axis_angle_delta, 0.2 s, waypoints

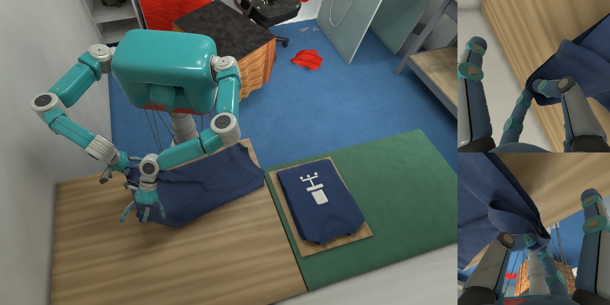R 466 -81 182, -15 5 -99, -84 -54 9, 0, tips 0 -4 121, 75 0 122, 0 7 125, -76 0 122. L 655 45 181, 70 -12 -71, -63 -56 -53, 0, tips 0 7 120, 75 0 122, 0 -5 125, -75 0 122. Base. Camera 881 395 1132, -50 -7 -86, -14 99 0

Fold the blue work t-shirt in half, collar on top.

right position: 0.0 1.5 0.1; rotation: 0.01 -0.01 1.00 1.8; thumb: 0.0 2.7 -2.4; index: 0.0 0.0 0.0; middle: 0.0 -4.2 -4.9; ring: 0.0 0.0 0.0
left position: -0.4 2.2 0.1; rotation: 0.00 0.02 1.00 1.7; thumb: 0.0 -2.5 -2.1; index: 0.0 0.0 0.0; middle: 0.0 4.1 -4.9; ring: 0.0 0.0 0.0
base: 0.0 0.2 -1.6
